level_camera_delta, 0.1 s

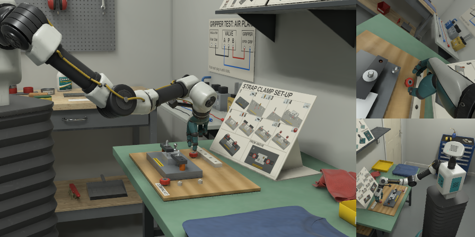R 57 421 1649, 0 100 0, -13 0 99, 41, tips 15 19 124, 24 75 126, 7 75 125, -10 41 66, -22 40 59. Base. Camera 481, 0 19 98, 100 0 0

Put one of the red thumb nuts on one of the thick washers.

R501503500500500500501t500500500i500500500m500500500r500500500l500500500 B500500500
